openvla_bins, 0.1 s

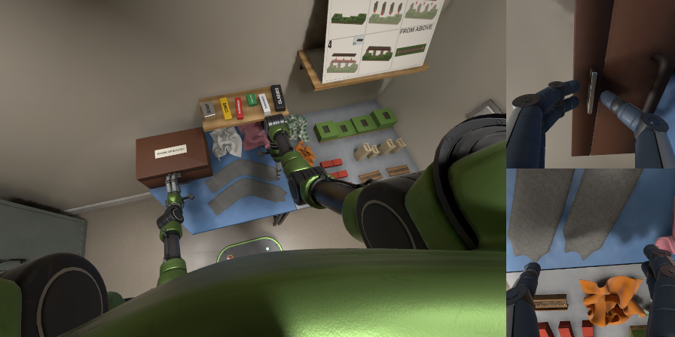R 104 -28 1028, 0 41 91, -24 -88 40, 126, tips 0 -75 146, 12 74 147, -12 74 147. L -369 48 971, -24 -84 49, 3 50 87, 25, tips 0 21 145, 12 -21 146, -12 -21 146. Base. Camera 1028, 0 -41 -91

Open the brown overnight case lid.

128 128 128 128 128 128 255 128 128 128 128 128 128 128 128 128 128 127 128 128 128 128 45 128 126 128 128 129 128 128 129 128 128 128 128
